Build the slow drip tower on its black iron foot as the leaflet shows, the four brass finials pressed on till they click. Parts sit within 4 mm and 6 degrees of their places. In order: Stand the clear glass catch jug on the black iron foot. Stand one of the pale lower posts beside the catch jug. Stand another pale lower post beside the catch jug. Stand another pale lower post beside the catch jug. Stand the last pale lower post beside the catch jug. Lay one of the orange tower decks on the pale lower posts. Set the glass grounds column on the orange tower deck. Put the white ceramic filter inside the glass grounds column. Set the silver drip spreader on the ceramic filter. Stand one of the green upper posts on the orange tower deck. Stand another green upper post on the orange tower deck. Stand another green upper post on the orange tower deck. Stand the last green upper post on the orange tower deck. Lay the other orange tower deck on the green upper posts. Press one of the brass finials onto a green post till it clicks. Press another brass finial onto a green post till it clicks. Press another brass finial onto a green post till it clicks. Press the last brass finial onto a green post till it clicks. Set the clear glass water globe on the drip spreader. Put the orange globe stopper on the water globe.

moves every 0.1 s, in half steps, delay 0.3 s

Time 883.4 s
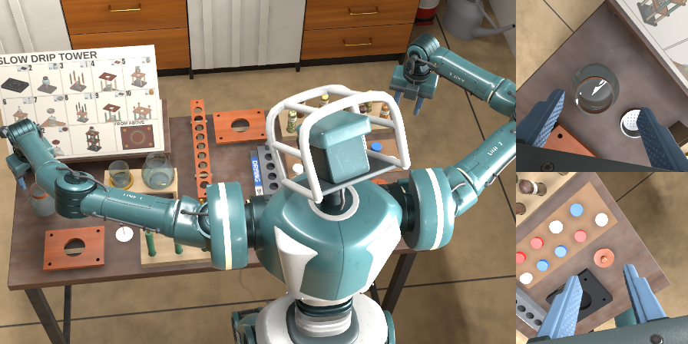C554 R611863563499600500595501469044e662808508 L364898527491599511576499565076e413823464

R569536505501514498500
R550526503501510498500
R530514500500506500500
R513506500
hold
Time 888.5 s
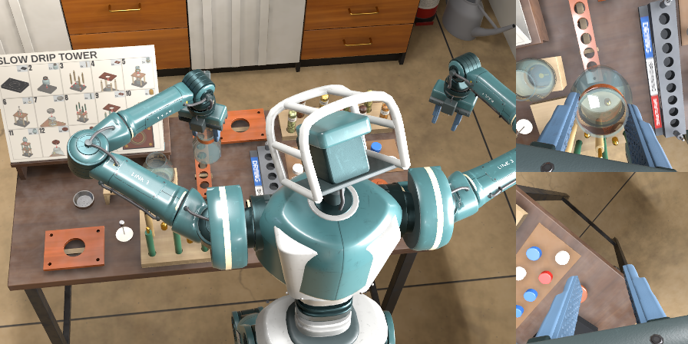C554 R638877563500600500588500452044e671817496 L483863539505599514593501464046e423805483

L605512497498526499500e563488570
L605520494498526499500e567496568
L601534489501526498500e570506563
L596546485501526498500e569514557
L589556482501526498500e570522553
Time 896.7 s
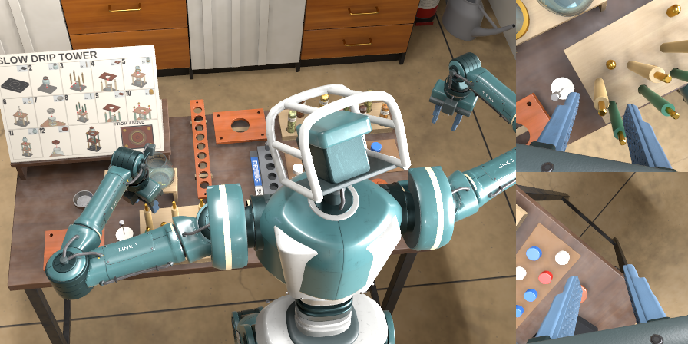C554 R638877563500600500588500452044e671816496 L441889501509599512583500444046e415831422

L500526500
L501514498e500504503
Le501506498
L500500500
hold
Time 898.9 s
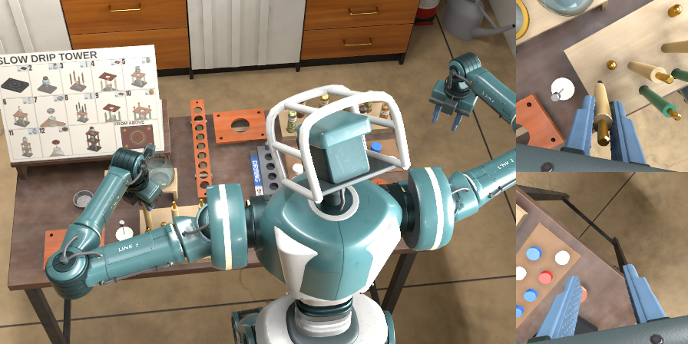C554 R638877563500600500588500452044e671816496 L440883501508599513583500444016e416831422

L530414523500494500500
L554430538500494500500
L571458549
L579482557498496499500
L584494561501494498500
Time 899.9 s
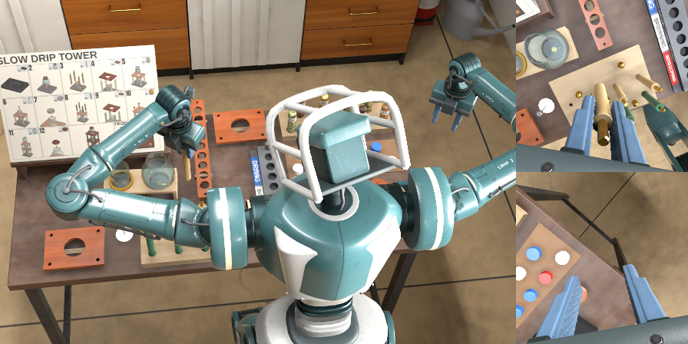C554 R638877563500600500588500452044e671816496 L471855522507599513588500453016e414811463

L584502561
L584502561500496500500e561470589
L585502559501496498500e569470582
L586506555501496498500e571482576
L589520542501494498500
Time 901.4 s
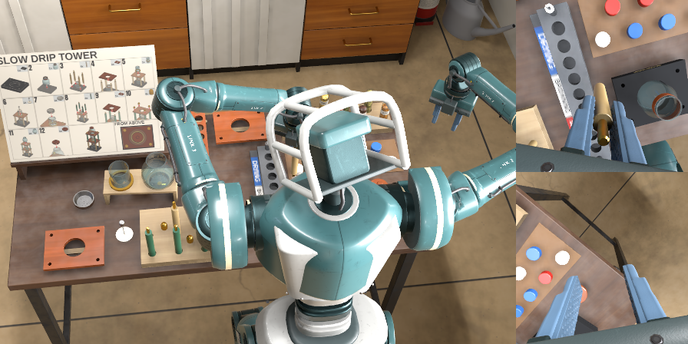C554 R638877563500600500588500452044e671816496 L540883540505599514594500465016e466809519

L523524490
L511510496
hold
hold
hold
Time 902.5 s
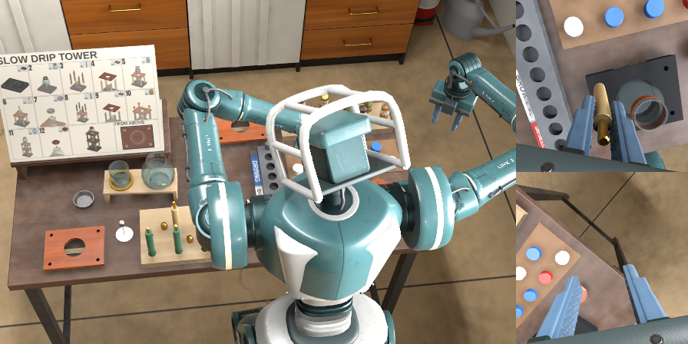C554 R638877563500600500588500452044e671816496 L549894536505599515594500467016e476814522

L499510502
L500514500
L500514500
L500514500
L501516498
L501516498
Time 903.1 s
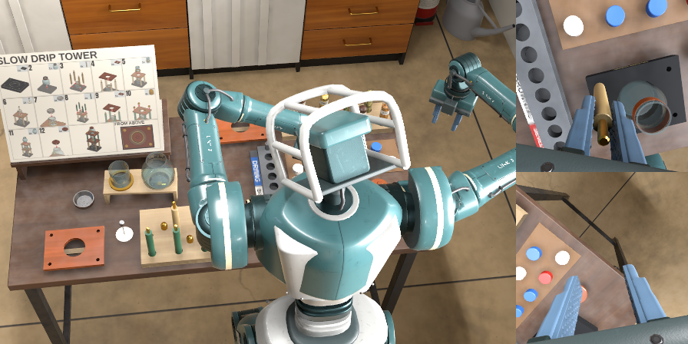C554 R638877563500600500588500452044e671816496 L548896536505599515594501467016e476815523

L500512500
L500508500
hold
hold
L498502499500500500517
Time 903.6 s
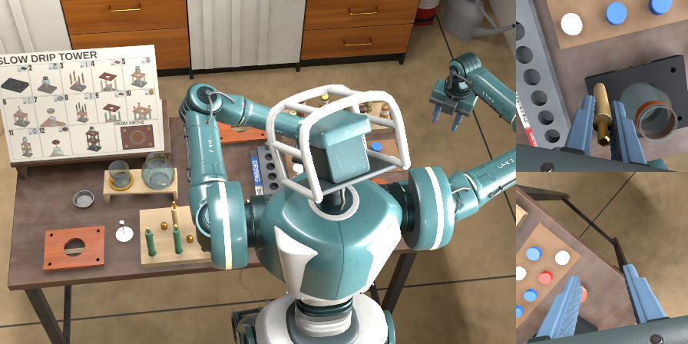C554 R638876563500600500588500452044e671816496 L549900536505599515594501467016e477817523

hold
hold
hold
hold
hold
hold
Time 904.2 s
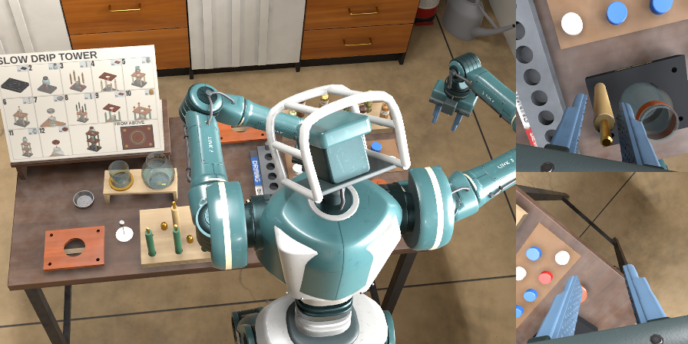C554 R638877563500600500588500452044e671816496 L548900536505599515594501467033e477817523

hold
L500490500
L500474500
L500450500
L499430502
L497416500499496502500
L488414496496494502512
L455444483493488502500
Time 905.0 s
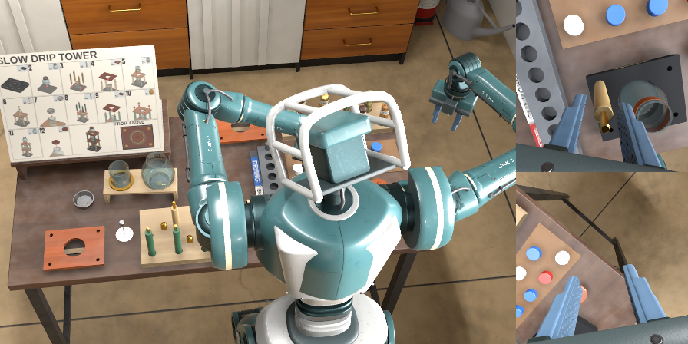C554 R638877563500600500588500452044e671816496 L548892536505599515594501467033e475812522

L420482473490484503500e432480474
L405498466489482502500
L405502463488482503500
L405502463488482503500
L405502463489482502500
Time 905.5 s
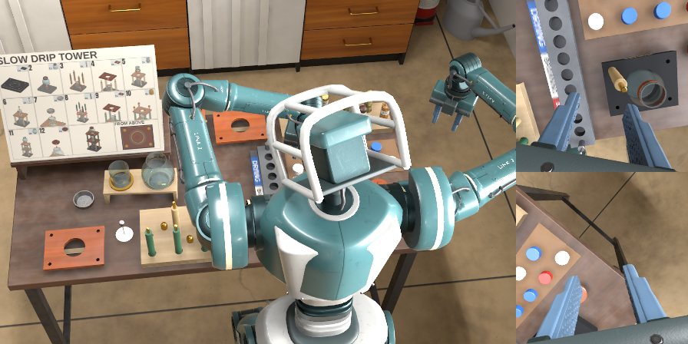C554 R638877563500600500588500452044e671816496 L536877531502599510597500477045e460804516

L405504463489482502500
L405504463489480502500e424504435
L407504464489480502500
L407504464489482502500
L407506464487482500500
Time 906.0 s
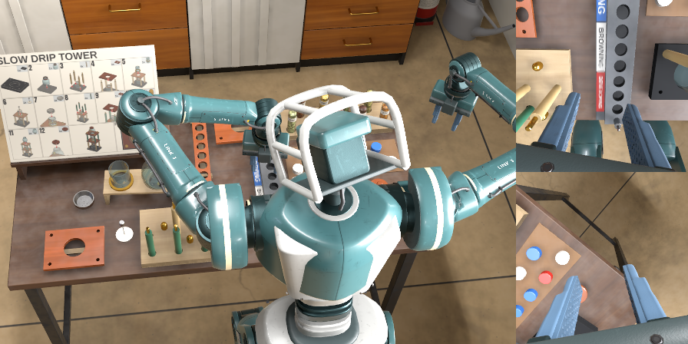C554 R638876563500600500588500452044e671816496 L510878522500600499600500494045e437806501

L408506466488482499500
L416506469490484500500
L428504473492486501500
L449502481494490501500
L470502490e492502471
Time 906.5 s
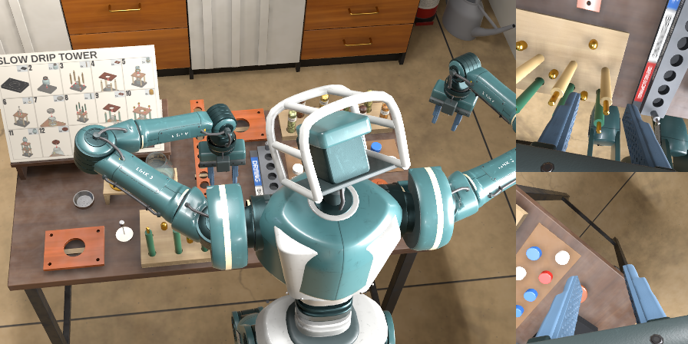C554 R638877563500600500588500452044e671816496 L486879513502599490599499511045e421810482

L486502495499498502500
hold
L500500500
hold
L500500500
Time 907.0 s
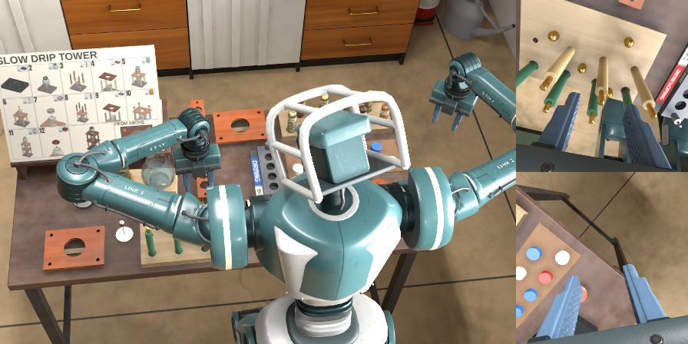C554 R638877563500600500588500452044e671816496 L474880508503599486598500519045e415814469

L503508492
L505520484
L506530482
L505538486
L503544492
L501544496498500499500
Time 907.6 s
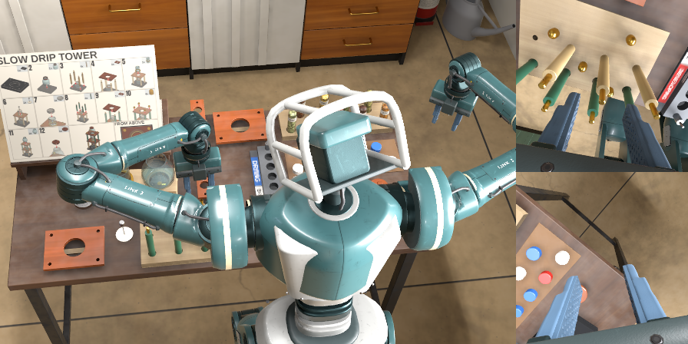C554 R638877563500600500588500452044e671816496 L474883506502599486598500519045e415815468

L500542500
L500542500
L500536500
L500528500
L500516500
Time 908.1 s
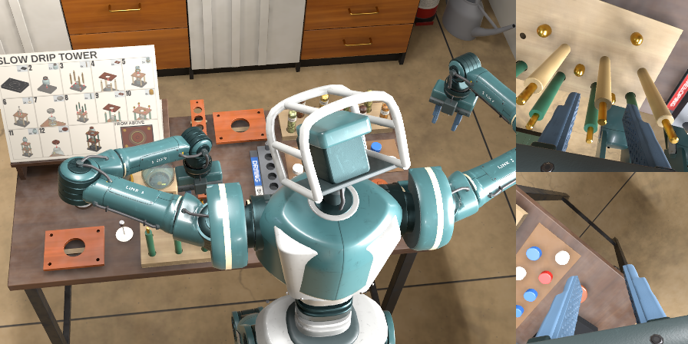C554 R638877563500600500588500452044e671816496 L475895505503599485598500519045e415819471

hold
hold
L501500498500500500460
L500500500500500500460
L500500500500500500460
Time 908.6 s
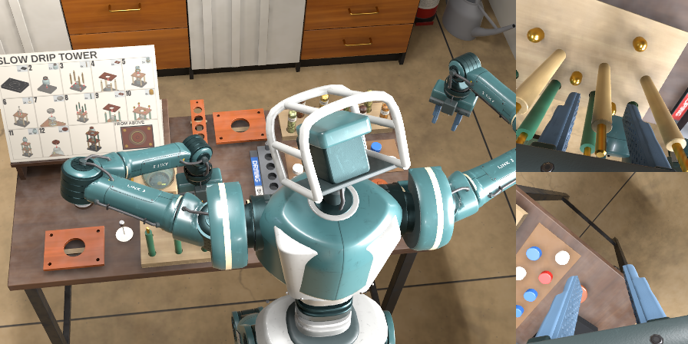C554 R638877563500600500588500452044e671816496 L475900505503599485598500519045e415820472

hold
hold
hold
L500498500
L500486500
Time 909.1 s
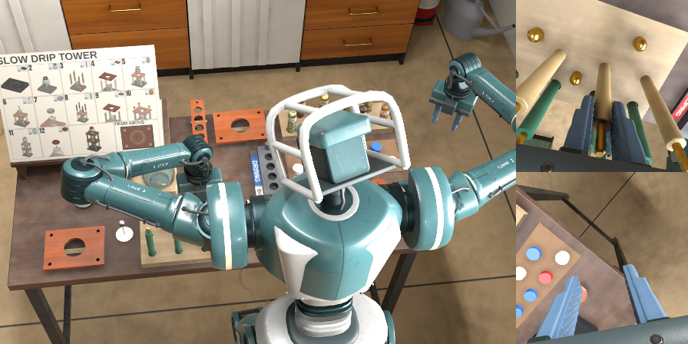C554 R638877563500600500588500452044e671816496 L475900505503599485598500519017e415820472

L500470500
L500442500e496478485
L499416502500502500500e496470479
L500402500500504500500e499468482
L501396498499504502500
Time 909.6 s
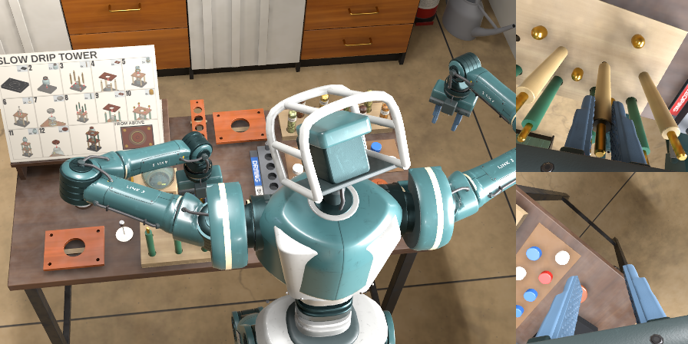C554 R638877563500600500588500452044e671816496 L475892505503599485598500519016e415818470

L507394498499506502500
L520398493500506500500
L546416485498506499500
L574438475497508500500
L594466471e543438570
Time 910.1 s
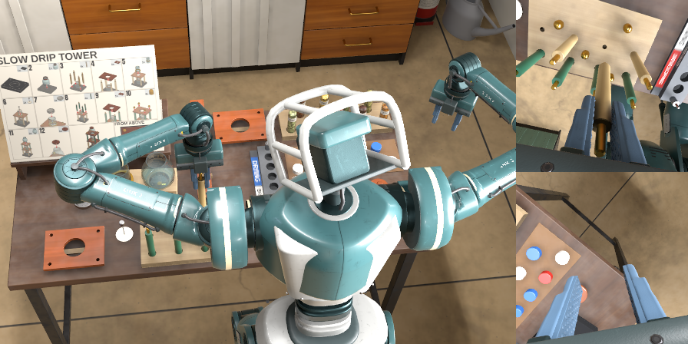C554 R638877563500600500588500452044e671816496 L477864504502599486599500514016e415809467

L604488468498504499500e555438577
L605498467498506499500
L605500467500506497500
L607502468500506497500
L608506474
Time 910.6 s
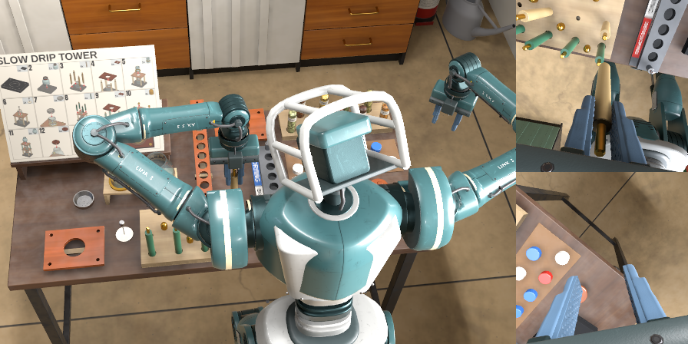C554 R638877563500600500588500452044e671816496 L502855496500599485600501508016e429793486

L607518488498504499500
L606528502500506497500e618484566
L600540520500506497500
L592550534500504497500
L586558545500504497500
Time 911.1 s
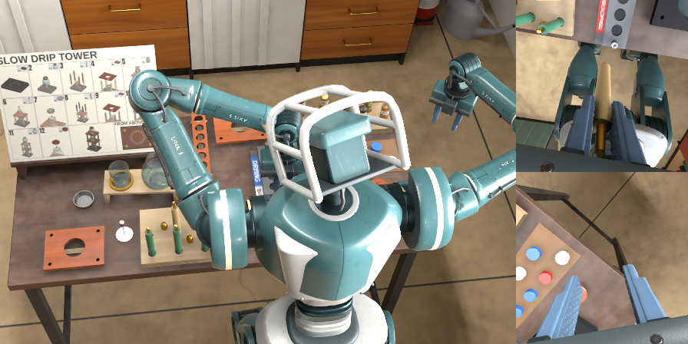C554 R638877563500600500588500452044e671816496 L531858490500599485600501503016e459784506

L583560550501506498500
L580562550501506498500
L580562553501504498500
L579562555501504498500
L579560552501506498500
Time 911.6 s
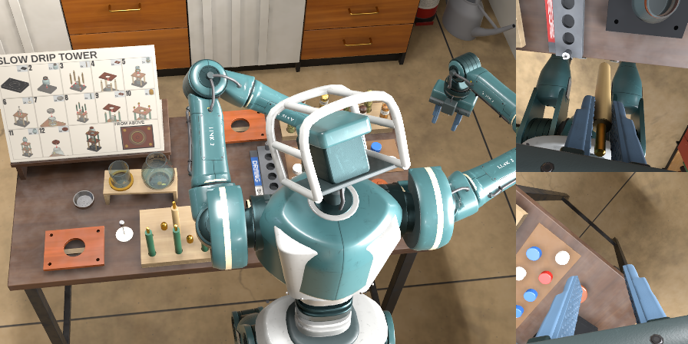C554 R638877563500600500588500452044e671816496 L552872500499599485600501498016e480790516

L574558548
L567552543501504498500
L547538533
L529524522
L514514511
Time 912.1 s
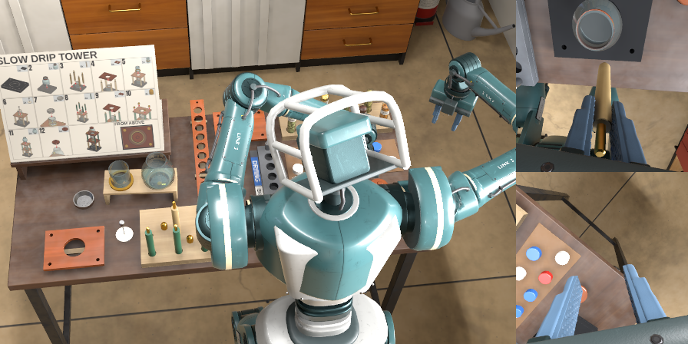C554 R638877563500600500588500452044e671816496 L574889515498599484600501493016e506808521

hold
hold
hold
L507500500
L516500499
L518504499
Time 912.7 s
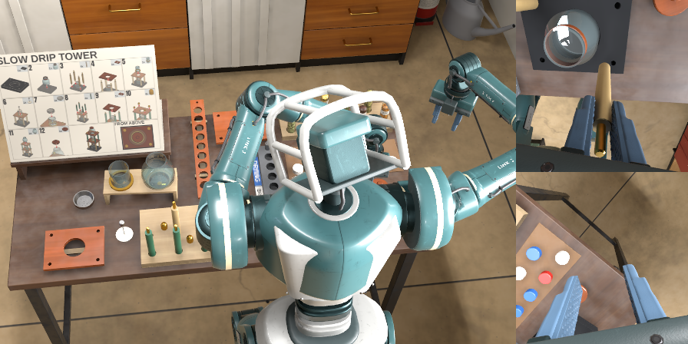C554 R638877563500600500588500452044e671816496 L578893517499599485600500493016e509811520

L514508501
hold
hold
L501500498
hold
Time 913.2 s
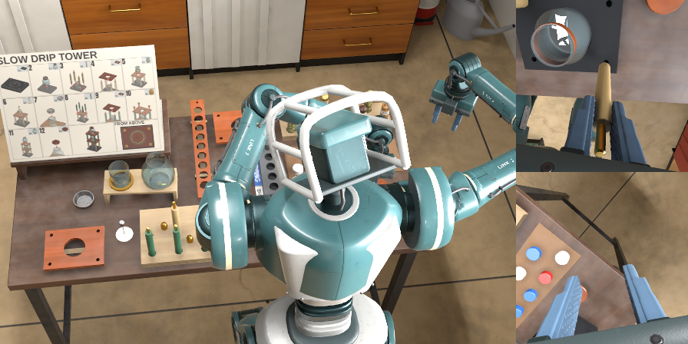C554 R638877563500600500588500452044e671816496 L582894517498599485600501493016e513813520

L500500500
hold
L500502500
L500506500
L500510500
L500514500
L500516500e495522504
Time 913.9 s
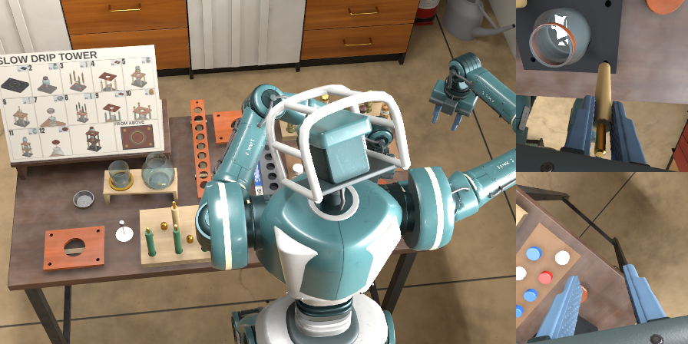C554 R638877563500600500588500452044e671816496 L582894517498599485600500493016e513813520

L500516500e496530505
L500516500
L500514500
L500510500
hold
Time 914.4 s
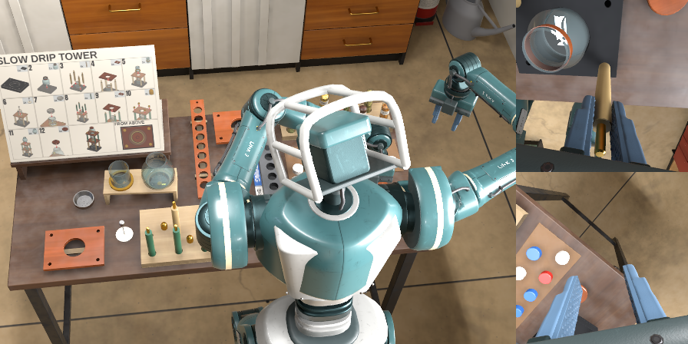C554 R638877563500600500588500452044e671816496 L582898517499599485600500493016e512817520

hold
L500502500500500500517
hold
hold
hold
hold
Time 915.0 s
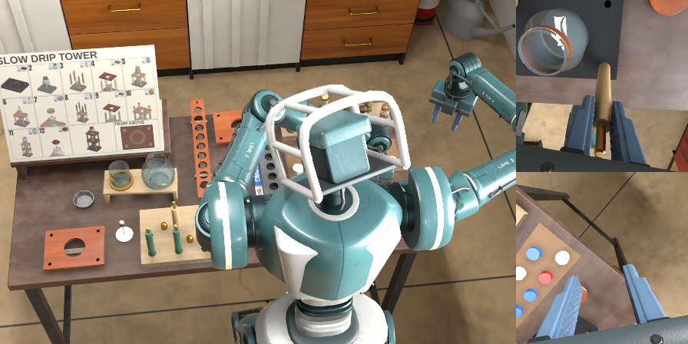C554 R638877563500600500588500452044e671816496 L582900517499599485600500493019e513819520

hold
L500486500
L500468500
L499442502
L499420502
L496404502
